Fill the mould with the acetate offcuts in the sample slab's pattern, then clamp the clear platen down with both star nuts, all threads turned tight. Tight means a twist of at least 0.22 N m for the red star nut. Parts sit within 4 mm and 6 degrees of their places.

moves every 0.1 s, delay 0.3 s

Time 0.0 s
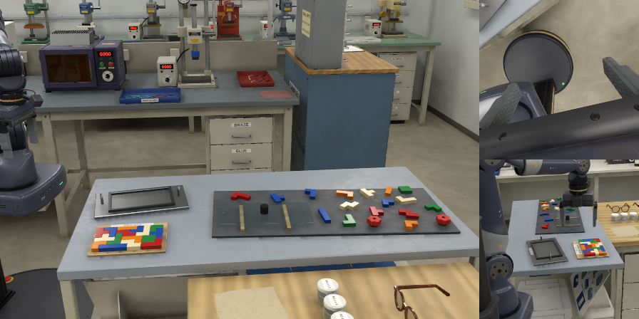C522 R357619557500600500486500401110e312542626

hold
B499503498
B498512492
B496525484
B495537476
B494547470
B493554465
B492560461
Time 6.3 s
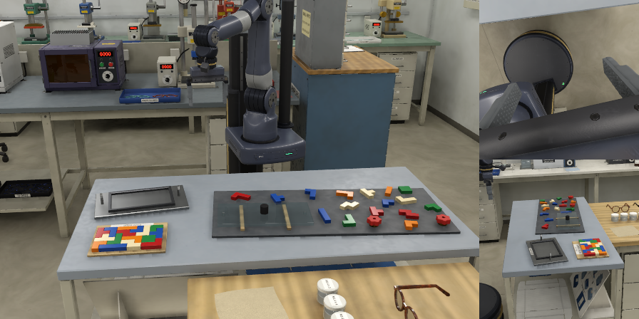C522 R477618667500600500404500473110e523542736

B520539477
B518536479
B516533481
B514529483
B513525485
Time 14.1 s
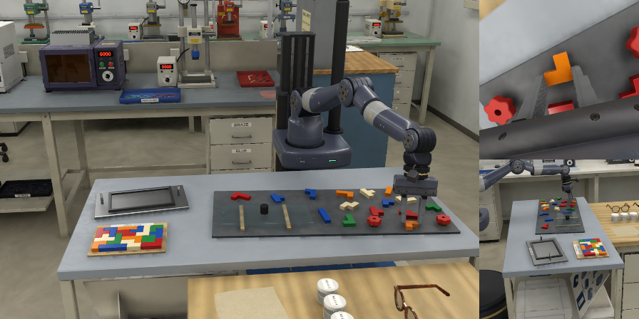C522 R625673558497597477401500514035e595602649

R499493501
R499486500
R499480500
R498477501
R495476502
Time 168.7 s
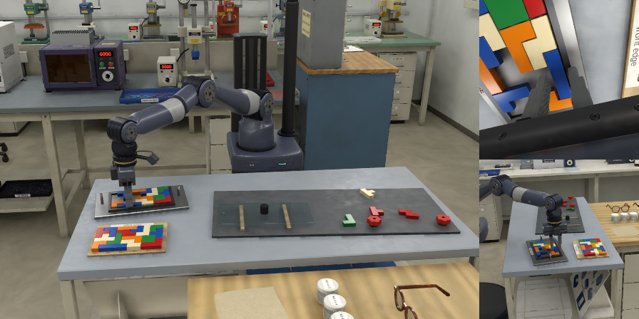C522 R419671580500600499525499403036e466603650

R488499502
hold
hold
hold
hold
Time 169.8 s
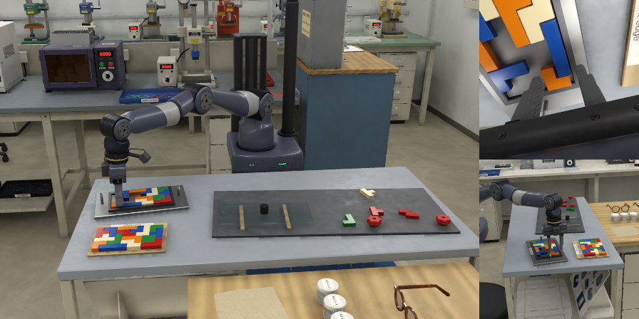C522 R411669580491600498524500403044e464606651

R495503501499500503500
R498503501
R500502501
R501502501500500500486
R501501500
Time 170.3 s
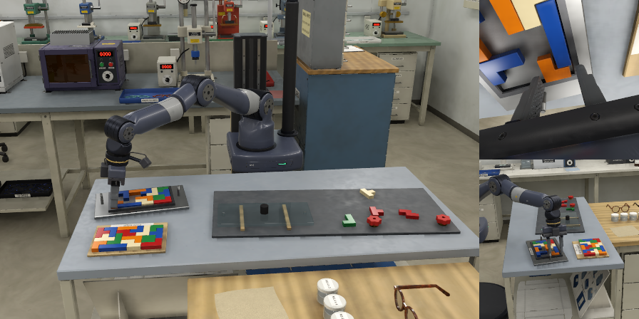C522 R407671580482598495525500403044e465602652

hold
R501499500
hold
R500499501500500500495
R500499501
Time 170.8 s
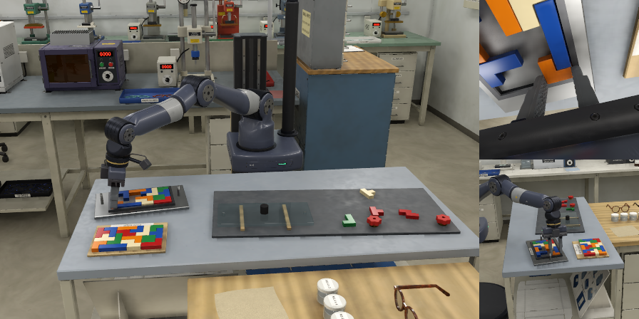C522 R407672580483598495525500403035e465602651

hold
hold
R501499501500500500510
R501499501500500500505
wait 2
R500497500
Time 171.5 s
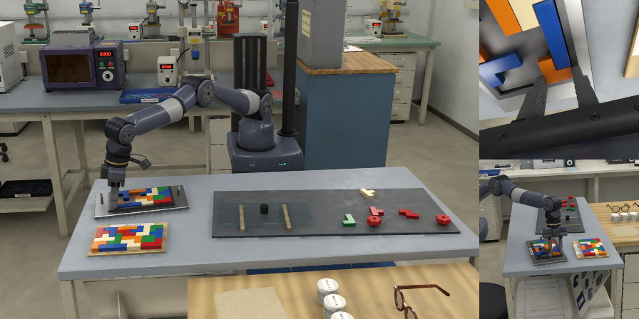C522 R407672580483598495525500403043e465602651

R500493501
R502488501500501500500
R505483500
R515482499500504500485
R528482498500508500500
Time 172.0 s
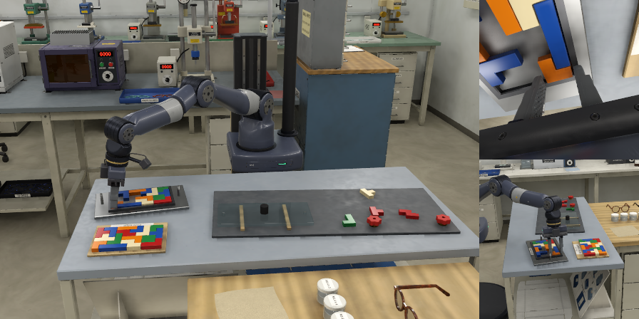C522 R407670580483598495525500403039e466602651

R543485497500512499500
R557490495500516498500
R564495495500518498500
R568498494500519498500
R569499494500519498500
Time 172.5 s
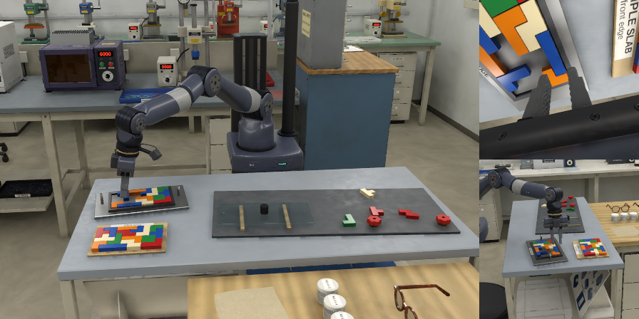C522 R419662579483598497513500401024e472592652

R569500494500519498500
R568500494500519498500
R568499494499519497500
R569499494499520497500
R569499494499520498500
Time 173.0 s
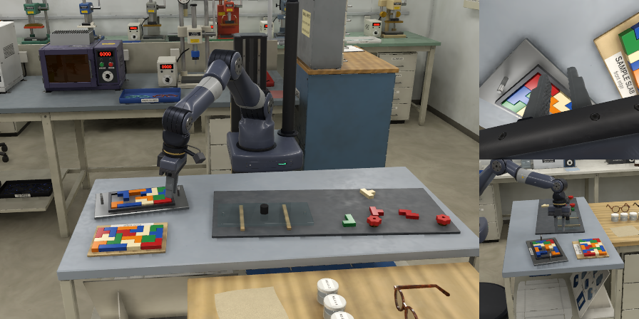C522 R459662576487599503475499403024e494579651

R568500493499519498500
R568500493499519498500
R567500493499520498500
R568500494498520498500
R568500494498519498500
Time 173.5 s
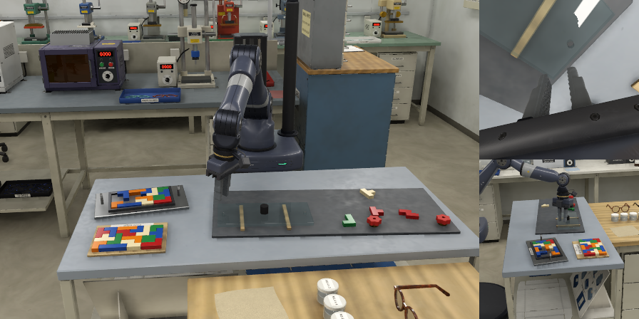C522 R497662573492600505442499419024e510576649

R567499493498519498500
R568500492498520499500
R568499493498519499500
R568500493498519499500
R567502493498520499500
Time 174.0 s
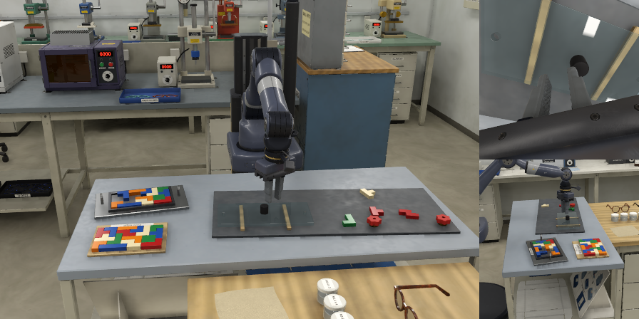C522 R531662570496600504419499442024e523579647

R564505493498519499500
R559507494498517499500
R547509495498514499500
R532509497498509499500
R517508498499505499500
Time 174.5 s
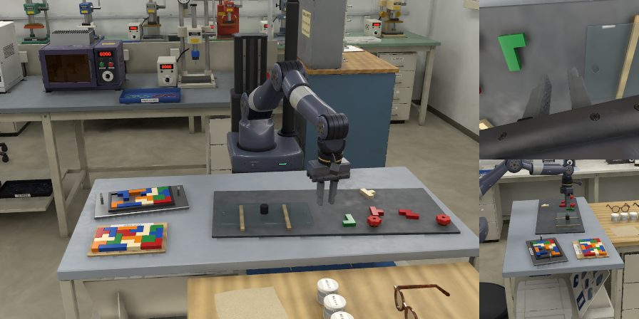C522 R571664566498600502402499478024e544594643

R506505499
R501503500
hold
hold
hold
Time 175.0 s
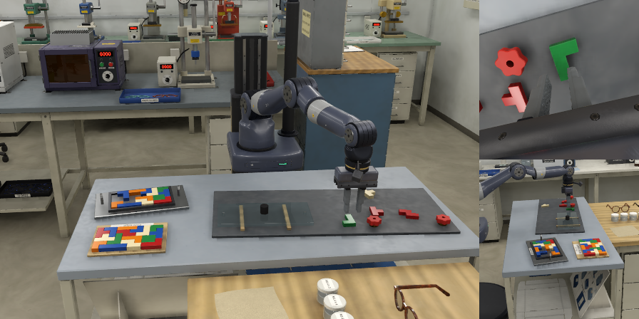C522 R584668565499600500400499490024e549601641

hold
hold
R498499501
R497500501
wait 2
R499498501
hold
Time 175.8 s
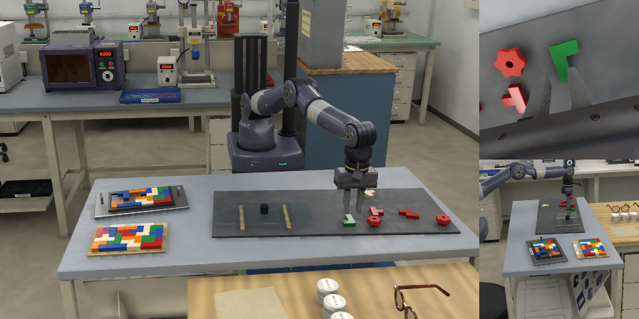C522 R583669565499600500400499490024e549601641

R498500501
R497503501
R496506501
R497508501
R498508501
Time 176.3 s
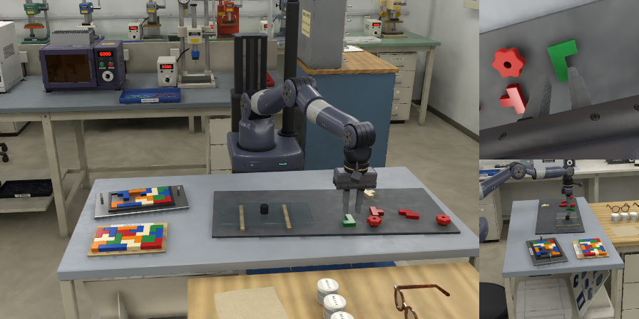C522 R583669565499600500400499490024e549600642

R498507500
R498504500
R499502501
hold
hold
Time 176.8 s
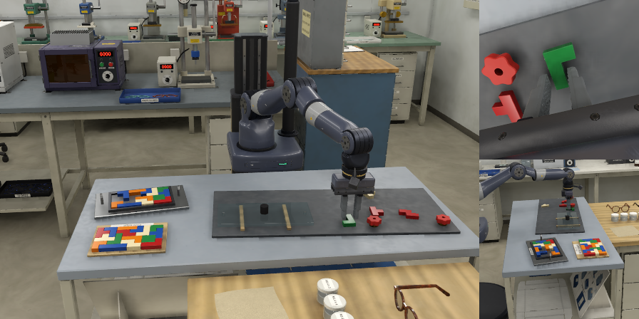C522 R582673565499600500400499490024e549601641

R499499501499500500488
hold
hold
hold
hold
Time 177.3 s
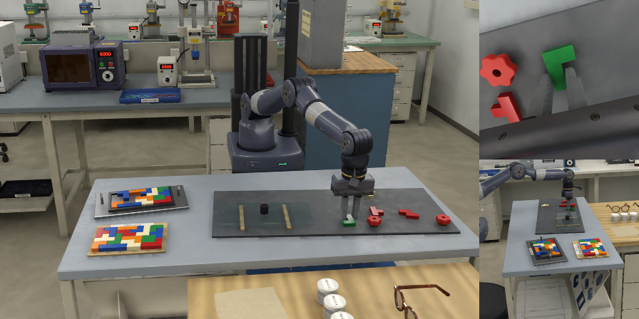C522 R582674565499600499400499490017e549600641

R499499501500500500495
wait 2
R500495500
R500489500
R499483501
R498479502
R496478501
R492478502
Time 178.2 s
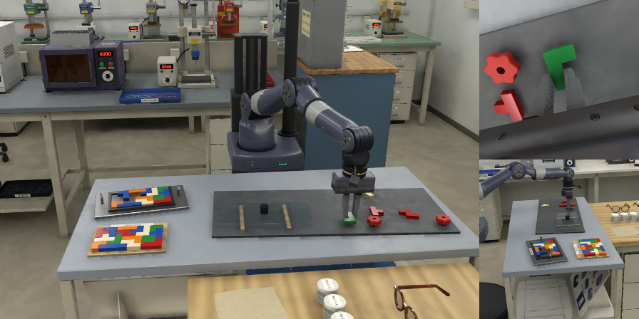C522 R582670565499600499400499490016e548599642

R480482505
R466488508500499500500
R450494510
R441498512500498500500
R436499513
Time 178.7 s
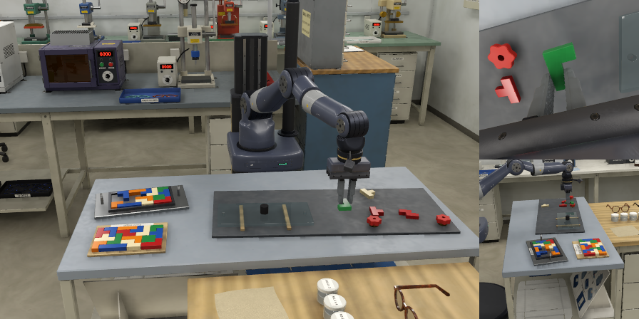C522 R574660566499600499401499490016e543590645

R434498513500498500500
R433498513
R433499514501498500500
R433499514
R434499513500498500500
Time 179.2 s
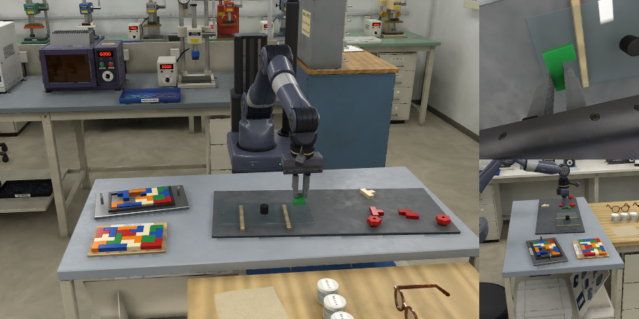C522 R539660572500600499401500486016e526574651

R434499513
R433499514500498501500
R433499514
R434499514500499500500
R435499514500498500500
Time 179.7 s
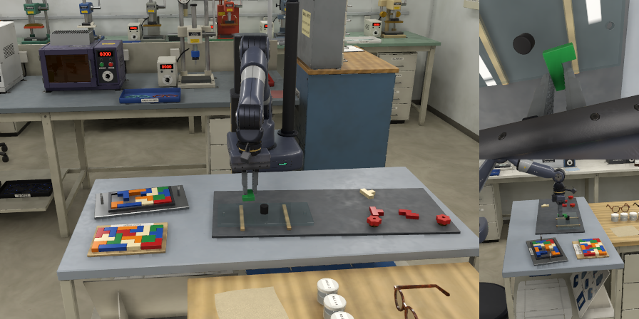C522 R503660578500600500402500483016e509569656

R434499513
R434499513500498501500
R434499513
R435500514500498500500
R434500514
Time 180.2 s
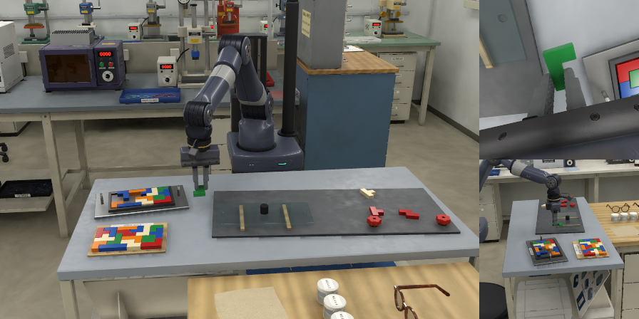C522 R466660584500600500402500480016e493571658

R435502513500498501500
R439504512
R449508511499499501500
R460511509499499500500
R476511505
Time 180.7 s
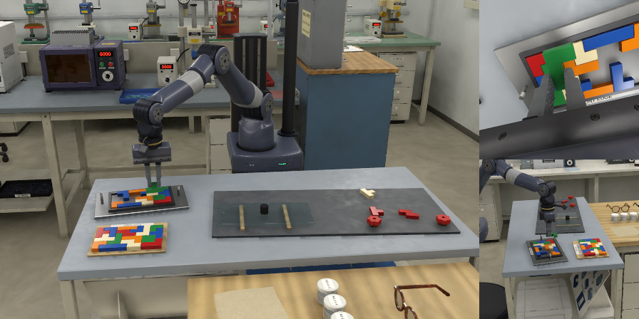C522 R431661590500600500403500476016e475580659

R489511502
R497508501
R499505501
R501502501
hold
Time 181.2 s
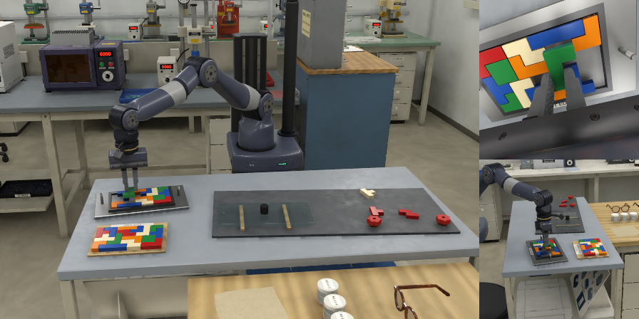C522 R418667592500600500403500476016e467588658

hold
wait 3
R502499500
hold
hold
hold
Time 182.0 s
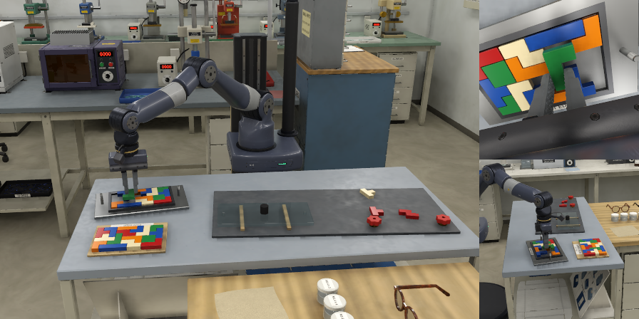C522 R418668592500600500403500476016e467588658

hold
R500501502
R500503502
R500503501
R501503500
R501503500
R500503501
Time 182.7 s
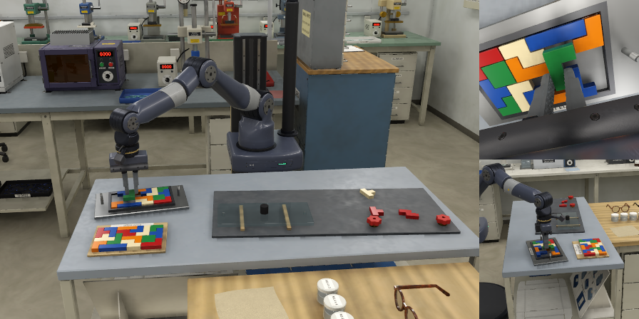C522 R419669592500600500403500476016e467588658

R500503501
R501503501
R501501501
hold
hold
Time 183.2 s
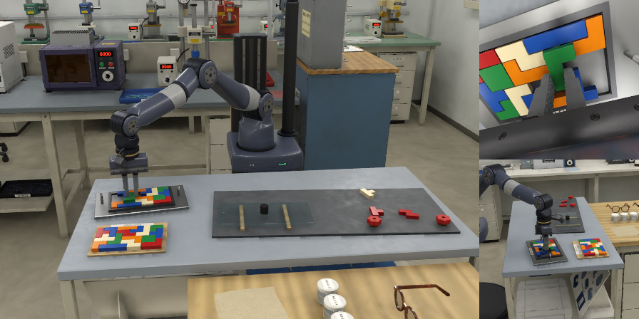C522 R418671592500600499403500476016e467589658

R500499501500500500510
R500499501500500500505
hold
hold
R503497500
R505493500500501501500
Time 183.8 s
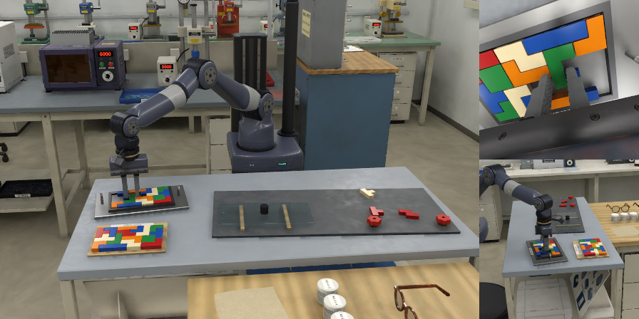C522 R418671592500600500403500476021e467589658

R514487499501504501500
R527482498501508500500
R542480497501512500503
R556479496502515500500
R564483494502517500500
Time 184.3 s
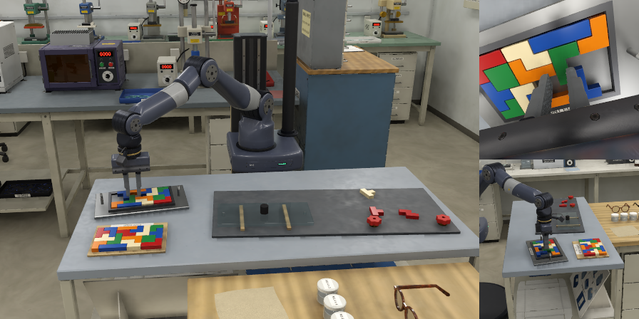C522 R423668592499600500402499480021e471584658

R566489494502518500500
R566494495502519499500
R567497495502519499500
R567499494502519499500
R567500494502519499500
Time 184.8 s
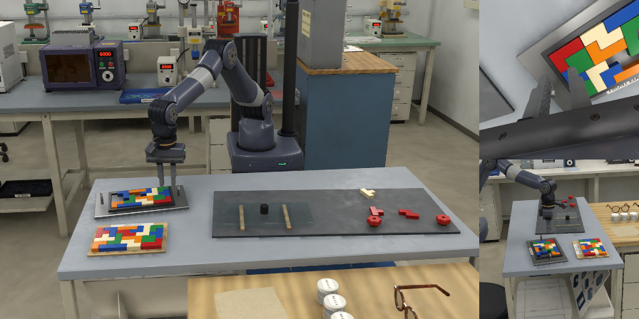C522 R455660590499600504401499510024e489571660

R566500494502519499500
R566499494502519498500
R568499494502519498500
R567499494502519498500
R567499494502519498500
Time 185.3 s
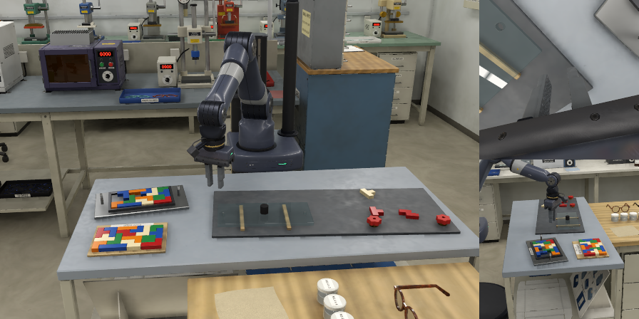C522 R492660587503600507410499545024e505567659

R567500493501519498500
R568500493501520498500
R566499494501519498500
R567499493501519498500
R566500493501519498500
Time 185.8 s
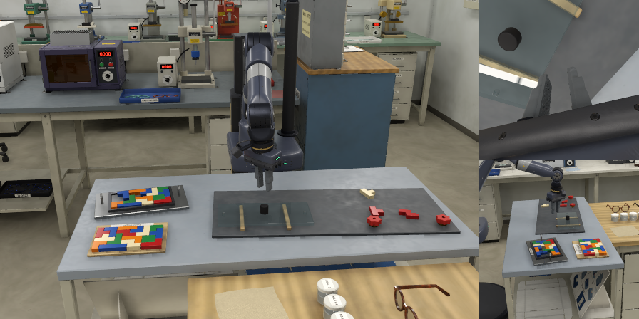C522 R529660584508599508432499573024e520568656

R567500493501519497500
R566499493500519497500
R567499493500519498500
R567499493500519498500
R566501493500519497500
